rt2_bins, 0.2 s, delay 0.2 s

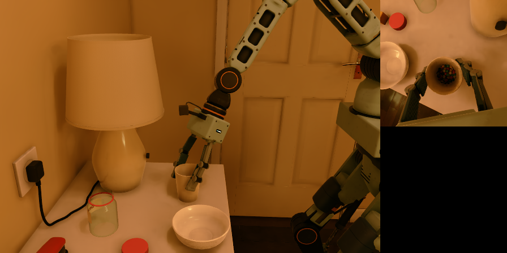R 606 209 865, 38 27 -89, 57 -82 0, 66. Camera 566 958 1296, 3 -93 -35, -100 -4 1

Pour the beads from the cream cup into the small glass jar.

0 126 128 139 128 128 134 152
